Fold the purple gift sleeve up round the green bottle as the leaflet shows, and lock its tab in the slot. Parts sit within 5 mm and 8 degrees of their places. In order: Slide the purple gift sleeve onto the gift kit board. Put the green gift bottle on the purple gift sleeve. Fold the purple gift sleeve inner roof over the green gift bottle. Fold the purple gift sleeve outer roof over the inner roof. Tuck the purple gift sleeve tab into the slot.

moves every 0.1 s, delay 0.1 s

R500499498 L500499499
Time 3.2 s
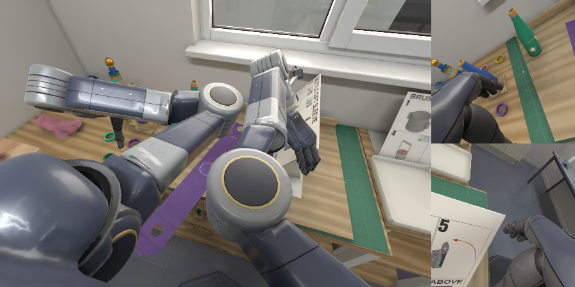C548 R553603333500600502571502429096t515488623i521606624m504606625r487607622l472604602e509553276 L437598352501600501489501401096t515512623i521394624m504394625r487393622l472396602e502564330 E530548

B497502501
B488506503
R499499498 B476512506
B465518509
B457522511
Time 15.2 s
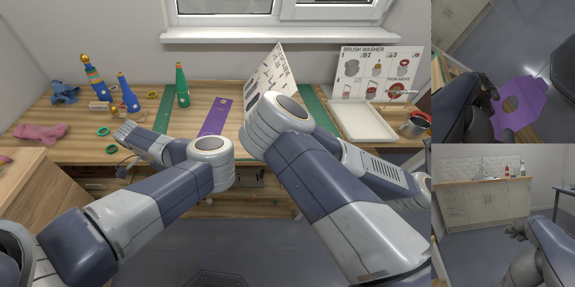C549 R643605309552563557585470456096t515488623i521606624m504606625r487607622l472604602e524553305 L465650333500600500404500529030t516484607i516422607m506456574r490460566l478461560e499577304 E507549

R488476517514482497500e501508502
R488477514510481498500e504512503
R487482511506481498500e506517504
R486488509502482500500e507519503
R485495506499483503500e507521503
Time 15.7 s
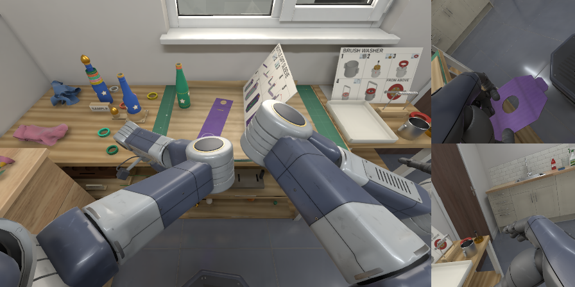C549 R635594319529549582595473483096t515488623i521606624m504606625r487607622l472604602e527561306 L465651333500600500404500529030t516484607i516422607m506456574r490460566l478461560e499578304 E507549

R484501503496484505500e510523502
R483505500495486506500e509521501
R483508496494488507500e509521500
R484508495494490508500e507519500
R485509494494492508500e507516499
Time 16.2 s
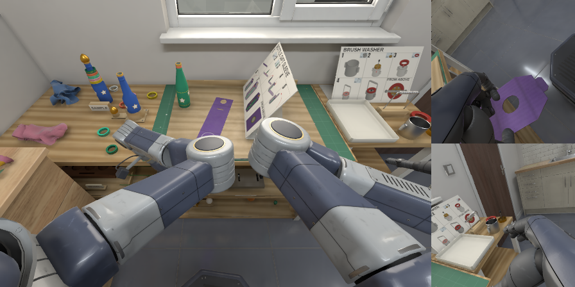C549 R625596320501558582598484511096t515488623i521606624m504606625r487607622l472604602e531572306 L465651333500600500404500529030t516484607i516422607m506457574r490460566l478461560e499577304 E507549

R486508493495494508500e505513499
R488507493495495507500e505510499
R491505494496496506500e504509500
R494504495497498504500e503506499
R496502496498499502500e501503499
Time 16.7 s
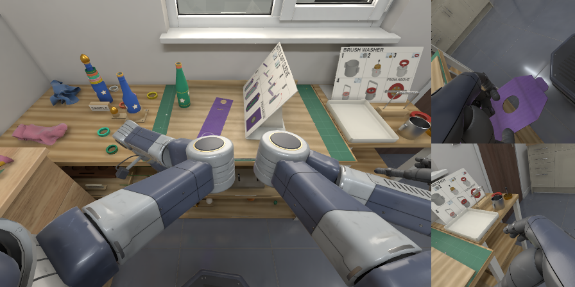C549 R618600317485564576598498521096t515488623i521606624m504606625r487607622l472604602e533577306 L465651333500600500404500529030t516484607i516422607m506457574r490460566l478461560e499577304 E507549

R497501498499499501500e501502499
R499500499
hold
hold
hold
Re500520493
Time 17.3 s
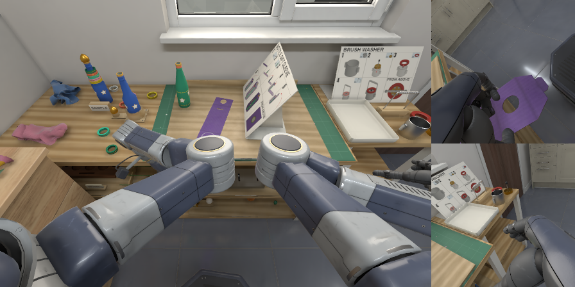C549 R617601316484565574598500522096t515488623i521606624m504606625r487607622l472604602e533578306 L465651333500600500404500529030t516484607i516422607m506456574r490460566l478461560e499577304 E507549

Re500540486
Re502545481
Re504543479
Re506542477
R500499498e509540475
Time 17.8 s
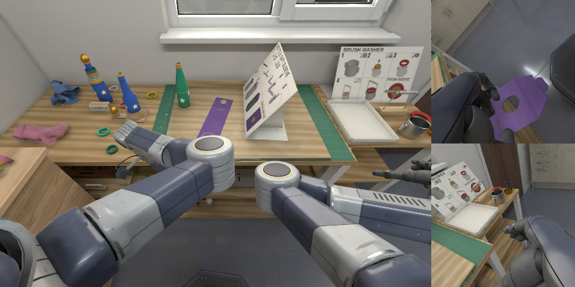C549 R617601316484565574598500522096t515488623i521606624m504606625r487607622l472604602e535601296 L465651333500600500404500529030t516484607i516422607m506456574r490460566l478461560e499577304 E507549

Re511537473
R500499499e512535471
Re513532470
Re515529469
R499499499501500500500e516526469
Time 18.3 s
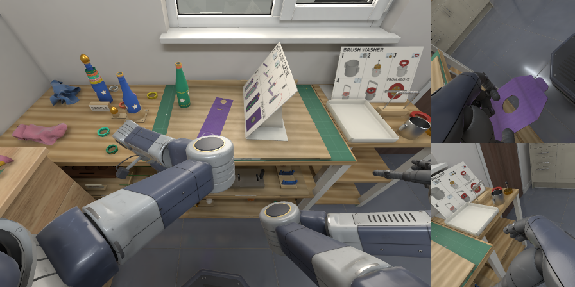C549 R617601316484565574598500522096t515488623i521606624m504606625r487607622l472604602e542619280 L465651333500600500404500529030t516484607i516422607m506456574r490460566l478461560e499577304 E507549

Re516522470
R500499499e516518471
Re516515472
Re516513474
Re515510477
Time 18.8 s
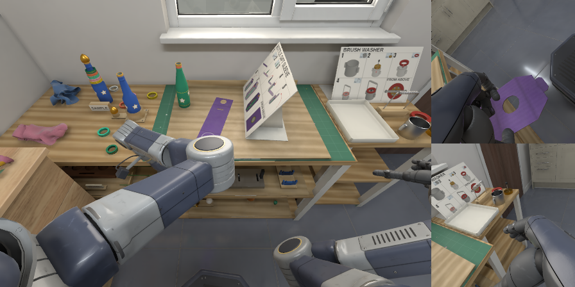C549 R617601316484565575598500522096t515488623i521606624m504606625r487607622l472604602e551629264 L465651333500600500404500529030t516484607i516422607m506456574r490460566l478461560e499577304 E507549

Re513508479
Re511506482
R499500499
hold
hold
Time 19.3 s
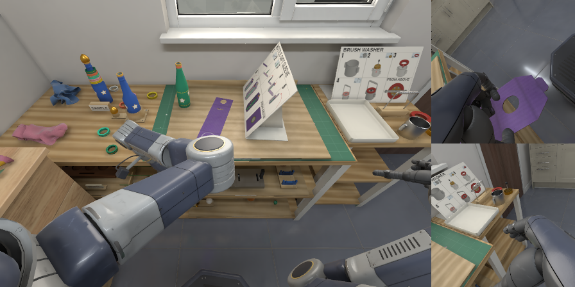C549 R617601316483564575598500522096t515488623i521606624m504606625r487607622l472604602e556632257 L465651333500600500404500529030t516484607i516422607m506456574r490460566l478461560e498577305 E507549

hold
L499502499
L499506498
L499512498
L499517498
L499518498
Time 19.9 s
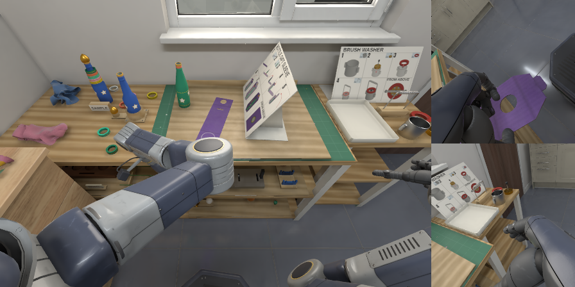C549 R617601316484564575598500522096t515488623i521606624m504606625r487607622l472604602e556632257 L465655333500600500404500529030t516484607i516422607m506456574r490460566l478461560e498580304 E507549

L500516498
L500514498
L500511499e497503501
L499507499
L499504499
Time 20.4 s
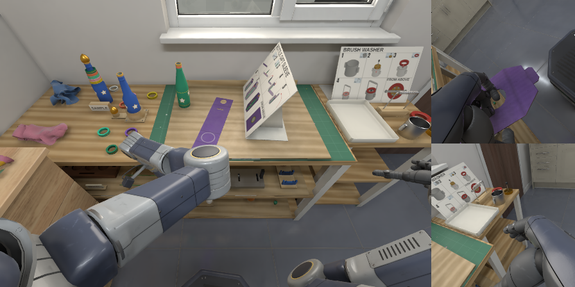C549 R617601316484564575598500522096t515488623i521606624m504606625r487607622l472604602e556632257 L465663332500600500404500529030t516484607i516422607m506456574r490460566l478461560e496583304 E507549

hold
hold
hold
Lt500495499i500505500
hold
Li500505500
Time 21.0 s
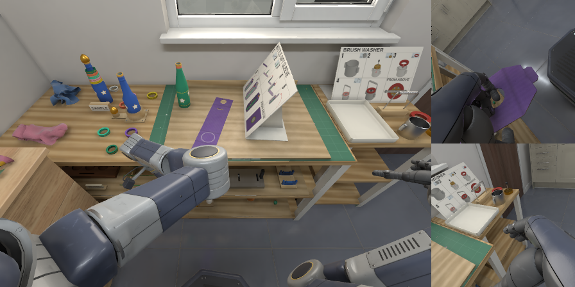C549 R617601316484564575598500522096t515488623i521606624m504606625r487607622l472604602e556632257 L465664332500600500404500529024t516481606i516426607m506456574r490460566l478461560e496584304 E507549

Lt501497500i501505500
Li501505500
Lt500498500i500505500
Lt500498500i500505500
Lt500501500i499500500
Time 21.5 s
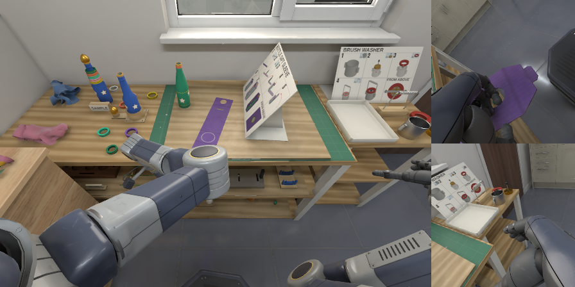C549 R617601316484564575598500522096t515488623i521606624m504606625r487607622l472604602e556632257 L465664332500600500404500529018t517478606i517432608m506457574r490460566l478461560e496584304 E507549

Lt500497499i500503499m500500499r500500499l501500499
Lt500493498i501506497m500500497r500500497l501500497
Lt501491497i502508496
Lt500493498i501507497m500500497r500500497
Lt501491497i502510496m500500497r500500497l500500498
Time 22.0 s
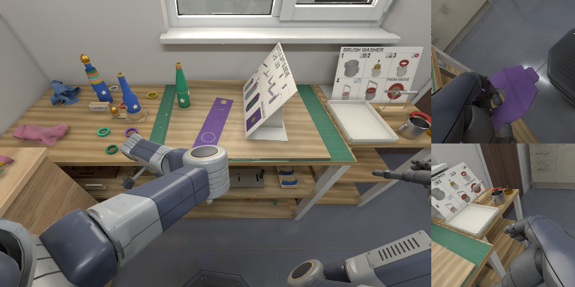C549 R617601316484564575598500522096t515488623i521606624m504606625r487607622l472604602e556632257 L465664332500600500404500529016t517476606i518433607m506456571r490460563l479461557e496584304 E507549

Lm500500497l500500498
Lm500500497r500500497l500500498
Lm500500497r500500497l501499498
hold
Lm500500497r500499497l500499498
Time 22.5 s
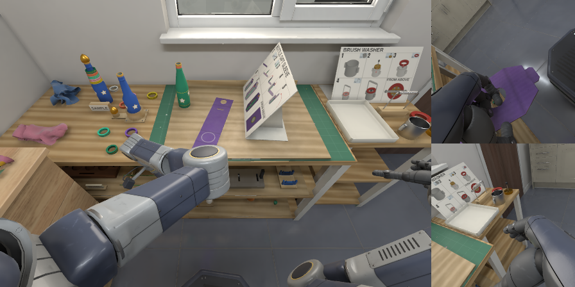C549 R617601316484564575598500522096t515488623i521606624m504606625r487607622l472604602e556632257 L465664332500600500404500529016t517475607i518433607m506456566r490460559l479460554e496584304 E507549

L499498499
L501497498501499500500
L505496496501498500500i501510496m500499498r500499499l500499498
L511496493500496500500
L518497490500494500500
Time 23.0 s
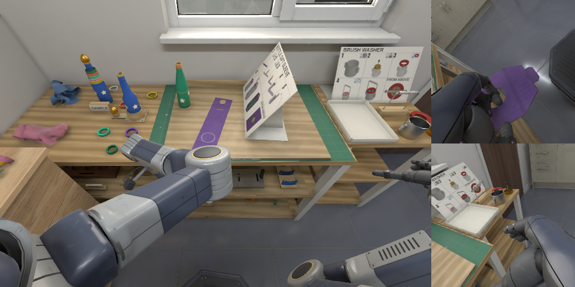C549 R617601316484564575598500522096t515488623i521606624m504606625r487607622l472604602e556632257 L468662331500600500403500526016t517475607i517433607m506456563r490458557l478458551e499582302 E507549

L525498487500493500500r499499499e519488486
L530498485500491500500
L533499484500490499500
L535499484500490499500
L535499486500490500500
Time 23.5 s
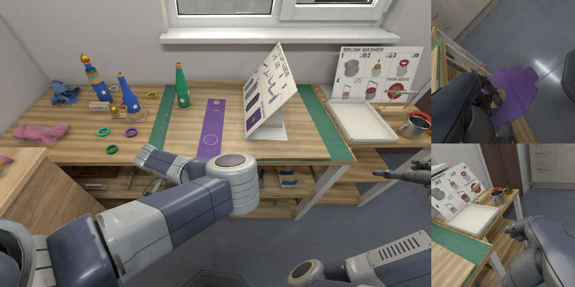C549 R617601316484564575598500522096t515488623i521606624m504606625r487607622l472604602e555632257 L484661323500600500400500509016t517475607i517433607m506455563r490458556l478458551e511576291 E507549

L535500487500490500500e522490467
L536500487500490500500e519493465
L536499488500490500500e516488468
L536499489500490499500e514483471
L537499491501490499500e511482473
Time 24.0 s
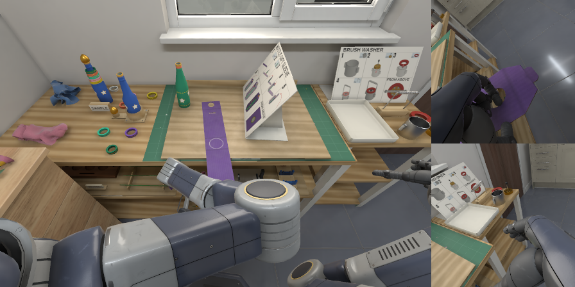C549 R617601316484564575598500522096t515488623i521606624m504606625r487607622l472604602e555632257 L505662317500600500401500490016t517475607i517433608m506455563r490458556l478458551e521569273 E507549

L537500492501490500500e510487468
L537500493500489500500e508494465
L537499495500489500500e506499463
L538499497501488500500e504499463
L538499500501487500500e502499467
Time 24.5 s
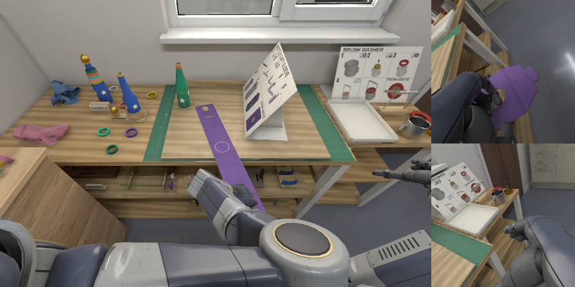C549 R617601317484564575598500522096t515488623i521606624m504606625r487607622l472604602e555632257 L526662314500600500405500469016t518475607i517433608m506455563r490458556l478458551e524565254 E507549

L537499503501486499500e500501475
L536499507500485499500e500497484
L535499510500484500500e500497489
Re502501500 L533499515501484500500e500499495
L531499518501484500500e500501501
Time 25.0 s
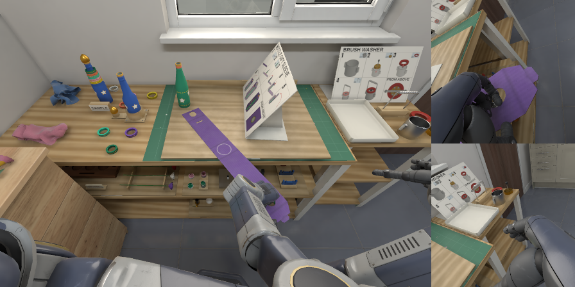C549 R617601317484564575598500522096t515488623i521606624m504606625r487607622l472604602e556632258 L546661319500600500418500443016t517475607i517433608m506455563r490458556l478458551e524564246 E507549

L528499523501483500500t499491496r500499500e500503507
L525500526501483500500e500505513
L522499529500484500500e500507519
Re501500501 L519498532500485499500e499511520
L516498535501485499500t500494497i501508497e497515521
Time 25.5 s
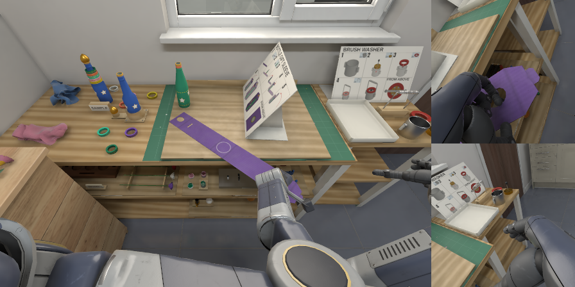C549 R617601317484564575598500522096t515488623i521606624m504606625r487607622l472604602e556632257 L560661334500600499439499421016t516475607i517432608m506455563r490457556l478458551e524566254 E507549

L513499535501485499500t500497498i501505499m500500502r500501501l500501501e495522521
L510501532501487500500m500500503r500501503l501501503e493527520
L507501528500489500500m500501504r500501503
L504501522500491499500m500501503r500501503l501501503
L502501514501493499500m500500503
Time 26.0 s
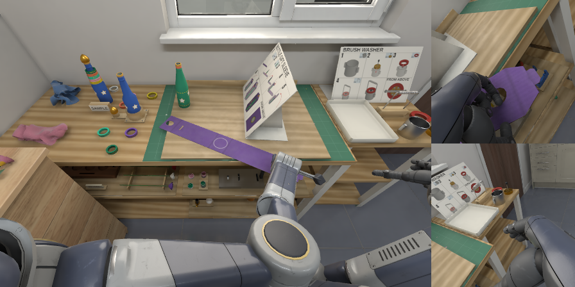C549 R617601316484564575598500522096t515488623i521606624m504606625r487607622l472604602e556632256 L566662351500600500458500409016t516475607i518432608m506456567r490458559l479459554e521579265 E507549

L500501507m500500501
L499500502500499500500t501496497m500500499r500500499l500500499
Lm500500497r500499498l500499498
hold
Lm500499498r500499498
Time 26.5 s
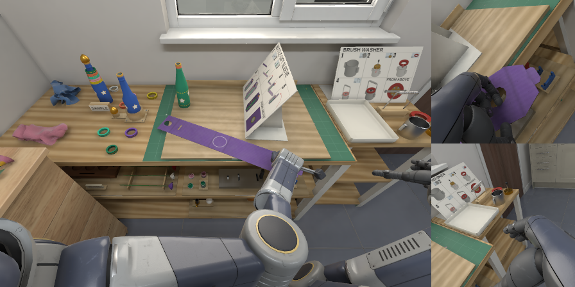C549 R617601316484564575598500522096t515488623i521606624m504606625r487607622l472604602e556632257 L566663353500600500461500408016t516475607i518432608m506456565r490458558l478459553e520581267 E507549

R499499499 Lt501494497i501507498m500499498r500499498l500499499
L499499500e497512499
Lt501492496i501508497r500499498l500499499e494520496
Lm500500499e493520497
Le492519498
Le492519499
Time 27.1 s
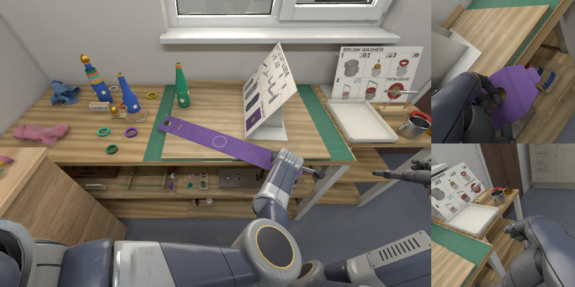C549 R617601316484564575598500522096t515488623i521606624m504606625r487607622l472604602e556632257 L566663353500600500461500408017t516475607i518432608m506455563r490457556l478458551e517589265 E507549

Le491519501
Le490519502
Le489518504
Le489517505
Le488515506
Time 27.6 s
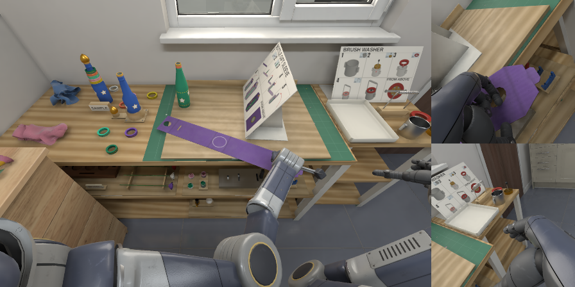C549 R617601316484564575598500522096t515488623i521606624m504606625r487607622l472604602e556632257 L566662353500600500461500408017t516475607i518432608m506455563r490457556l478458551e511599265 E507549

Le488515508
Le487514509
Le487513510
Le487511510
Le487510511
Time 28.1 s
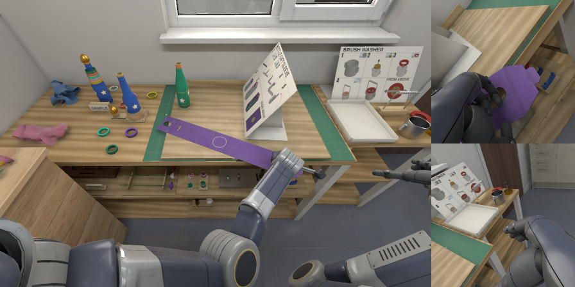C549 R617601316484564575598500522096t515488623i521606624m504606625r487607622l472604602e556632257 L566662353500600500461500408017t516475607i518433608m506455563r490457556l478458551e504607269 E507549

Le487509512
Le488507513
Le488506513
Le488505514
Le488504514
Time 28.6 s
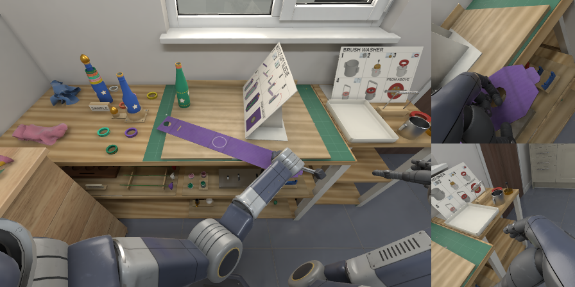C549 R617601316483564575598500522096t515488623i521606624m504606625r487607622l472604602e556632257 L566662353500600500461500408017t516475607i518433608m506455563r490457556l478458551e497612276 E507549

Lt501493496i500507498
Lt501496497i500504499e497500505
hold
hold
Lt501497498
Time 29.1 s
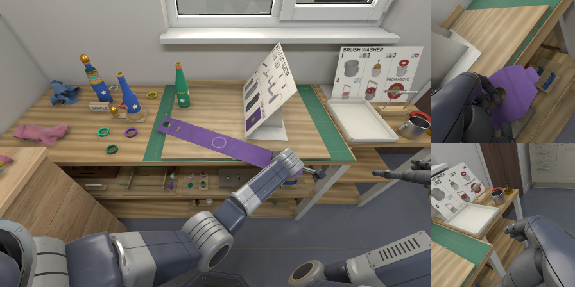C549 R617601316484564575598500522096t515488623i521606624m504606625r487607622l472604602e556632257 L566662353500600500461500408017t517475607i517432608m506455563r490457556l478458551e495612278 E507549

Lt500499499i500502500
Lt500501500i500499500
Lt500502500i500498500
Lt499504500i499496500
L499499499t499505500i499495500
Lt499507501i499492500m500501504r500502503l501502502
